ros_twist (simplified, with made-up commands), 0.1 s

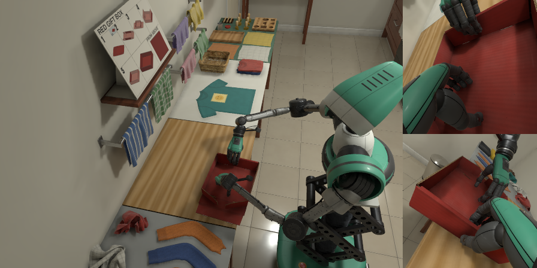R 526 -99 30, 0 20 -98, 4 98 20, 18, tips 15 33 125, 16 66 125, 4 66 126, -13 64 120, -27 62 109. L 549 90 17, 1 0 -100, -43 90 0, 59, tips 15 -11 124, 21 -85 125, 4 -86 125, -12 -85 122, -26 -83 111. Base. Camera 359 1027 1303, 23 -70 -68, -96 -26 -6

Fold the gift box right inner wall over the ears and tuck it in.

right_twist: {linear: {x: 0.000, y: 0.000, z: 0.000}, angular: {x: 0.00, y: 0.00, z: 0.00}}
right_gripper: {position: 0.021}
right_thumb: {thumb_x: -0.002, thumb_y: -0.017, thumb_z: -0.001}
right_index: {index_x: -0.008, index_y: 0.010, index_z: 0.000}
right_middle: {middle_x: -0.001, middle_y: 0.009, middle_z: 0.001}
right_ring: {ring_x: 0.000, ring_y: 0.000, ring_z: 0.000}
right_little: {little_x: 0.000, little_y: 0.000, little_z: 0.000}
left_twist: {linear: {x: 0.000, y: 0.000, z: 0.000}, angular: {x: 0.00, y: 0.00, z: 0.00}}
left_gripper: {position: 0.059}
left_thumb: {thumb_x: 0.000, thumb_y: 0.000, thumb_z: 0.000}
left_index: {index_x: 0.000, index_y: 0.000, index_z: 0.000}
left_middle: {middle_x: 0.000, middle_y: 0.000, middle_z: 0.000}
left_ring: {ring_x: 0.000, ring_y: 0.000, ring_z: 0.000}
left_little: {little_x: 0.000, little_y: 0.000, little_z: 0.000}
cmd_vel: {linear: {x: 0.000, y: 0.000}, angular: {z: 0.00}}
